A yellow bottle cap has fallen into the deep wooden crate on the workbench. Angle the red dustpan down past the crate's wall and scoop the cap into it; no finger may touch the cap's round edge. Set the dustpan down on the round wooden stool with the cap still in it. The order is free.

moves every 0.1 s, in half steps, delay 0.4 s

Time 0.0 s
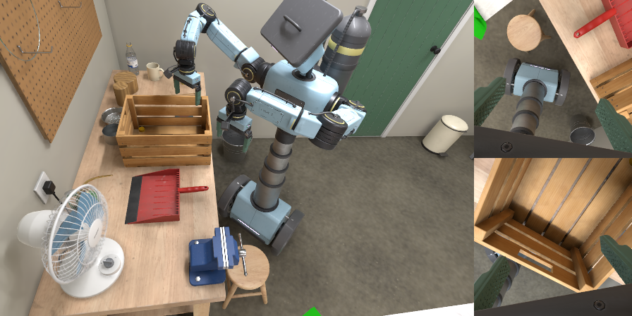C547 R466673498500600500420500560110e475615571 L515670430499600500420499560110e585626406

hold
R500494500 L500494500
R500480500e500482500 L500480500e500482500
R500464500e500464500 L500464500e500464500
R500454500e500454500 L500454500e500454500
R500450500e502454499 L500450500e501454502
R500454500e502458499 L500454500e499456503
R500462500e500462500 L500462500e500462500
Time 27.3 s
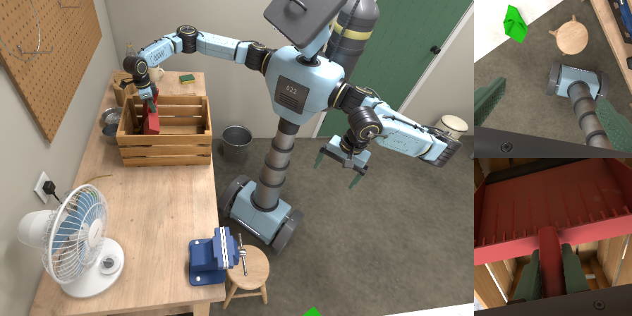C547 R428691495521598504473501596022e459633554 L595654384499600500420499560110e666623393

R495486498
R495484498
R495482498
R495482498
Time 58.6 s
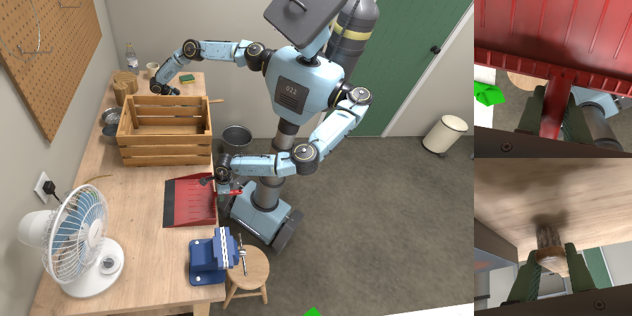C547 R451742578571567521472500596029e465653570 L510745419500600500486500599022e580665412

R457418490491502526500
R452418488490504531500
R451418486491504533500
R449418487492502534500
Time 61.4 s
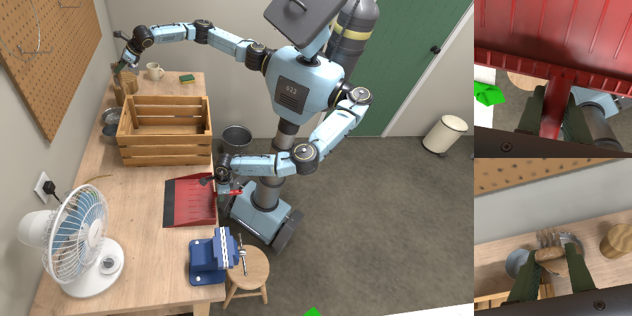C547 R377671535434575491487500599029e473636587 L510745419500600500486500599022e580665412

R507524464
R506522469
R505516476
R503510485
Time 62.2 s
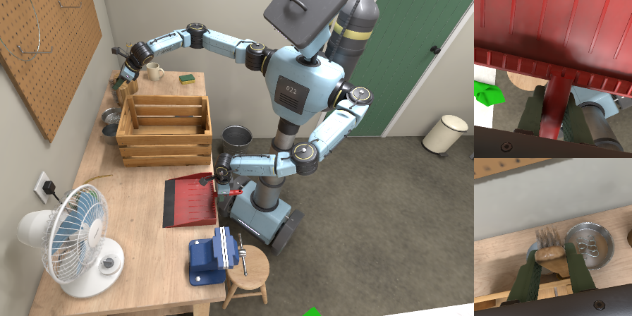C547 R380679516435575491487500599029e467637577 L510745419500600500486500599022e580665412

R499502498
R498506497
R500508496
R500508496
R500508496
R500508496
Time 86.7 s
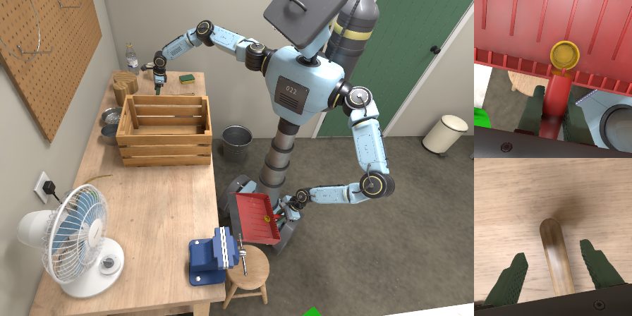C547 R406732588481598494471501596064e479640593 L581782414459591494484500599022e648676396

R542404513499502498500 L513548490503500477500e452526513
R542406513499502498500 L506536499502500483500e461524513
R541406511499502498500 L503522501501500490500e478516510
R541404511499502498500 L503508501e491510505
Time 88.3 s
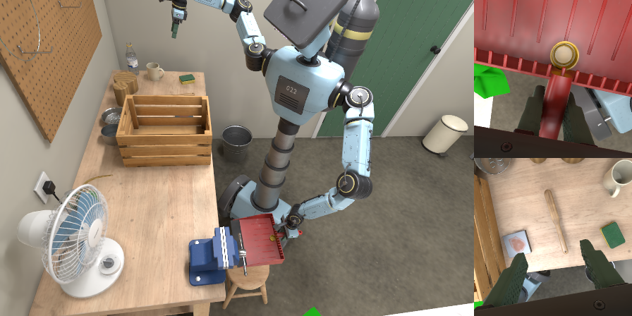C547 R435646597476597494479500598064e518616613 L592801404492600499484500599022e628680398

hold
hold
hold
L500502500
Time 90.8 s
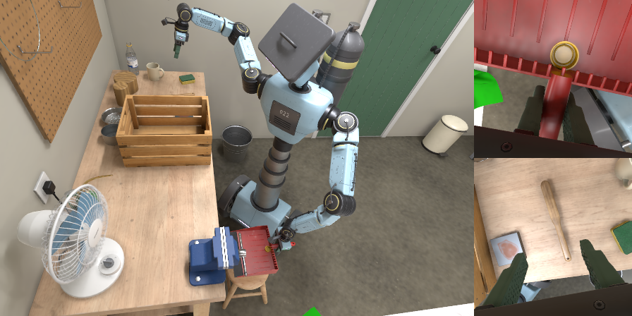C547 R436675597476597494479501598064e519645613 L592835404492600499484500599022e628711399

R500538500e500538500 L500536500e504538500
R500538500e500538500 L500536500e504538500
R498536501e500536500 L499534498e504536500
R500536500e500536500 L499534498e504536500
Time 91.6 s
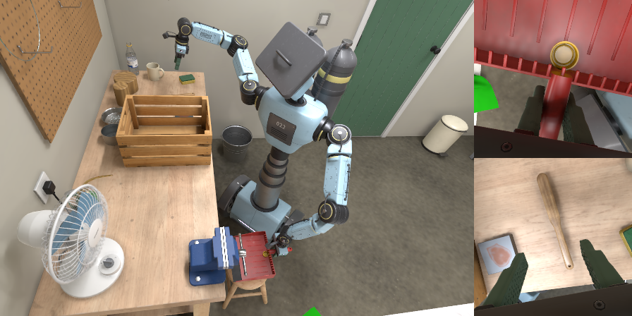C547 R436692597476597494479501598064e519662613 L592851404492600499484500599022e628728399

R500536500e500536500 L500534500e504538500
R500536500e500536500 L500534500e506536499
R500538500e500538500 L500536500e504538500
R500538500e500538500 L499538498e503540501
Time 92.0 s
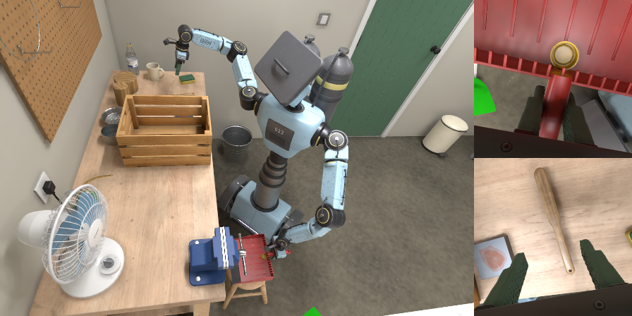C547 R436700597476597494479501598064e519670613 L592860404492600499484500599022e628737398

R500536500e500536500 L499534498e504538500
R500534500e500534500 L498532501e503536498
R500532500e499534498 L500530500e507534496
R500524500e499532498 L500524500e509528492
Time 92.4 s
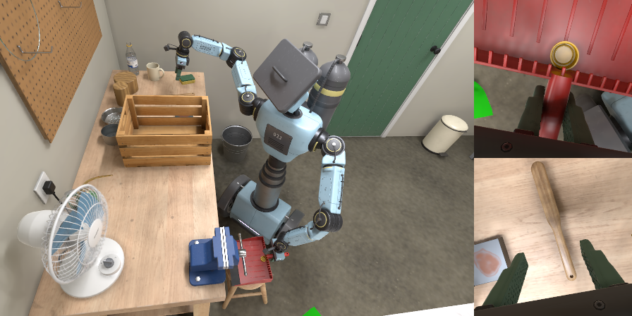C547 R436709597476597494479501598064e519678613 L592868404492600499484500599022e628745398

R500516500e499522498 L499514498e507520496
Re500510500 L497506499e504510500
Le501504502
hold
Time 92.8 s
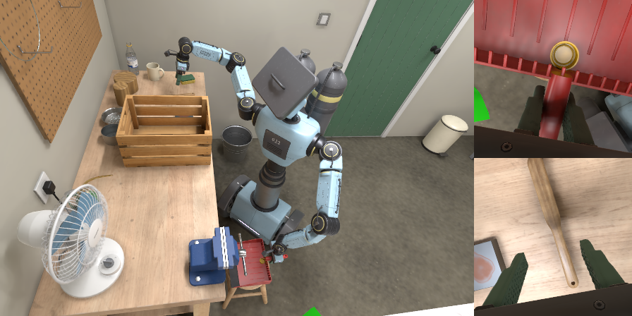C547 R436716597476597494479501598064e519686613 L592875404492600499484500599022e628753398

hold
hold
hold
L500502500
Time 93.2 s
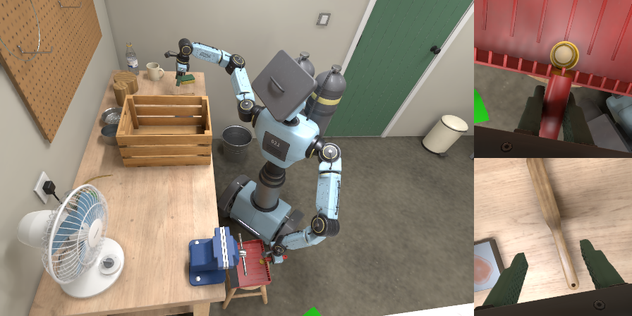C547 R436717597476597494479501598064e518689613 L592876404492600499484500599022e628755398

L498506501e507510505
L498508501e508516507
L500510500e509514508
L499510498e507514508
L500508500e508514507
L498508501e507516508
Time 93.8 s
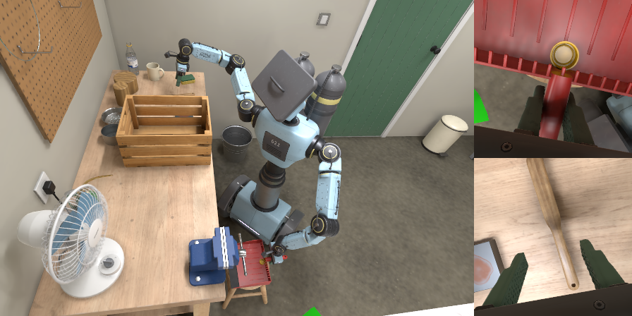C547 R436717597476597494479501598064e518689613 L591877404491600499484500599022e629756398

L499508498e505516509
L498510501e506514510
L498510501e506516510
L498508501e507514508
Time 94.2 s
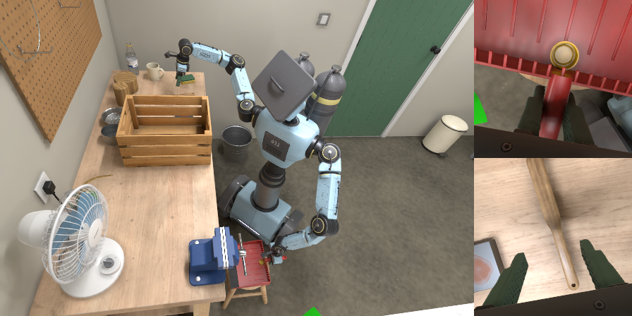C547 R436717597476597494479501598064e518689613 L591880405492600499484500599022e630759400

L500508500500500500500e505516509
L499508498e502512508
L503498501499500503500e498500497
Le497496495
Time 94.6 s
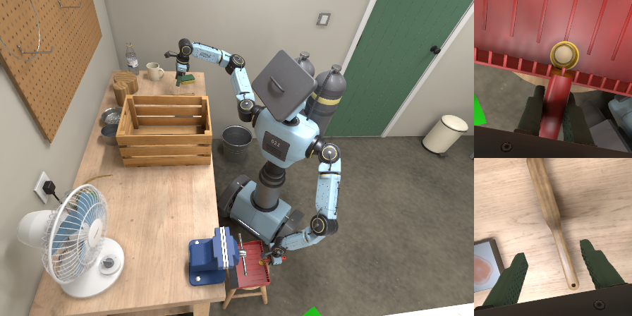C547 R436717597476597494479501598064e518689613 L591882405492600499484500599022e630761402

hold
hold
hold
hold
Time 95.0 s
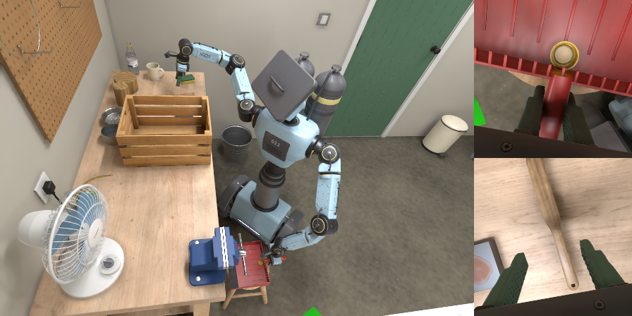C547 R436717597476597494479501598064e518689613 L592883405492600498484500599022e631762402

L497502499502500499540
L499502498502500499540
L500502500500500500540
L503502501498500501534
hold
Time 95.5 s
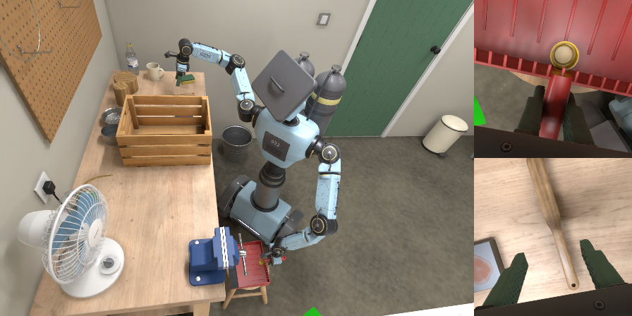C547 R436717597476597494479501598064e518689613 L591883405492600498484500599022e631762402

L500498500
L500488500
L500476500
L500460500
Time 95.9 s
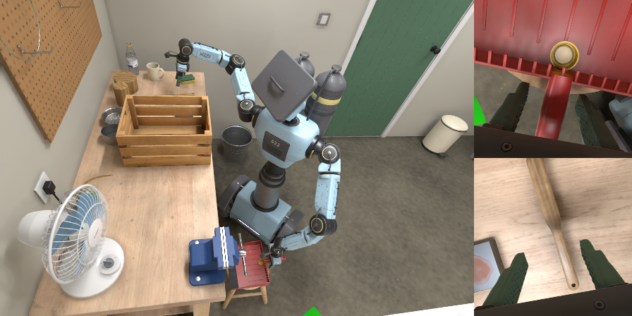C547 R436717597476597494479501598064e518689613 L591883405492600498484500599065e630762403

L504444500
L509434500
L517432502
L525432504
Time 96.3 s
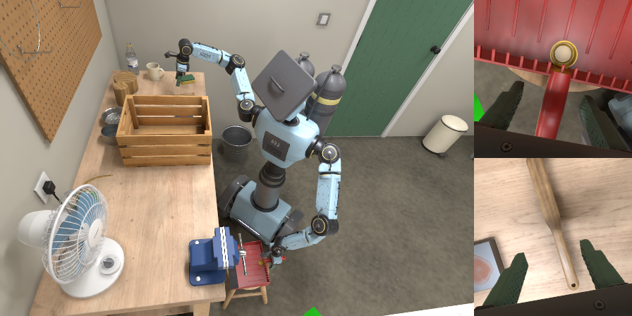C547 R436717597476597494479501598064e518689613 L591880405492600498484500599070e632760401

L530432504
L531434503
L528440505
L523454503
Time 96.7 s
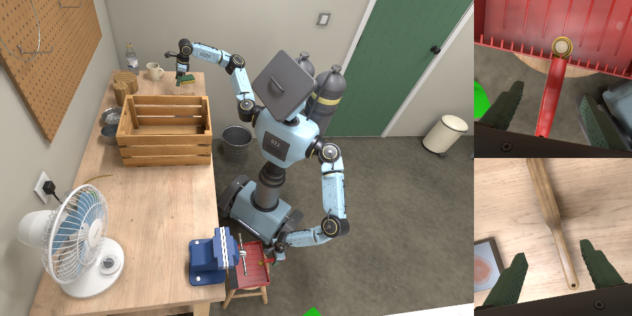C547 R436717597476597494479501598064e518689613 L593866405492600498484501599070e640751396

L515470503
hold
L501498502
L500500500
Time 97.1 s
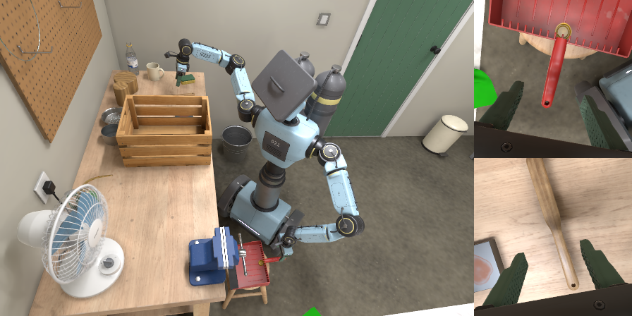C547 R436717597476597494479501598064e518689613 L600852406492600498484501599070e652741393

hold
hold
hold
hold
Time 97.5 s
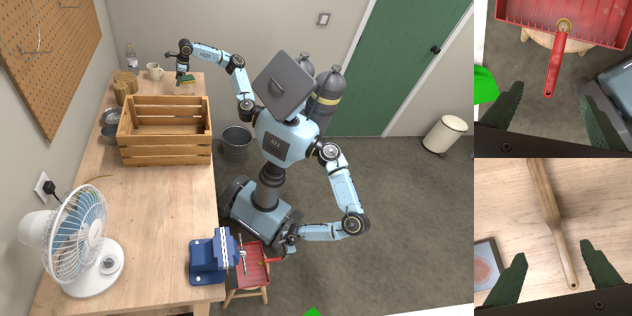C547 R436717597476597494479501598064e518689613 L602848406492600498484500599070e655739393

hold
hold
hold
hold
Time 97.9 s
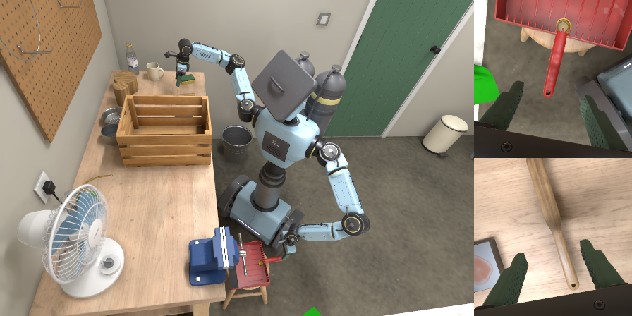C547 R436717597476597494479501598064e518689613 L602848406492600498484500599070e655739393

hold
hold
hold
hold
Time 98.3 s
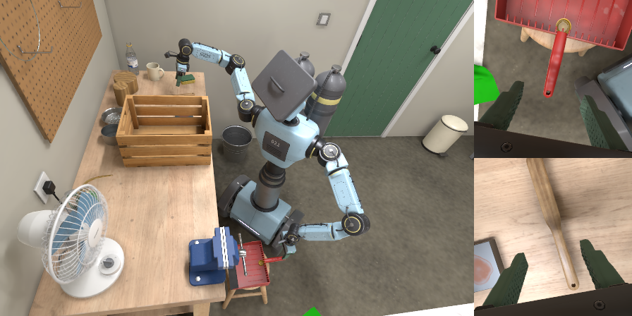C547 R436717597476597494479501598064e518689613 L602848406492600498484500599070e655739393

done
